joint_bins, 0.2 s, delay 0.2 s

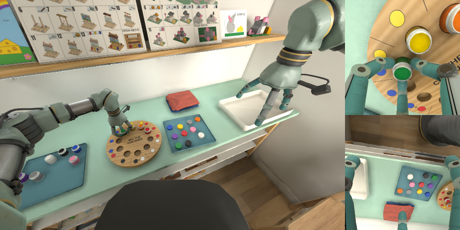R joints 110 57 -82 109 -126 141 91, 422 -306 1114, 0 0 -100, 0 100 0, 142, tips 0 -82 147, 71 41 147, -71 41 147. L joints 79 43 -92 84 -126 96 -73, 551 284 823, 0 0 -100, 7 -100 0, 31, tips 0 24 147, 20 -12 147, -20 -12 146. Torso joints 342. Base. Camera 108 -1 1381, 72 -1 -69, -1 -100 0

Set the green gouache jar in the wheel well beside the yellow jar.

128 128 128 128 128 128 128 255 128 128 128 128 128 128 128 128 128 128 128 128 128 128 128 128 86 128 132 128 133 125 128 125 126 128 128 128 128 128
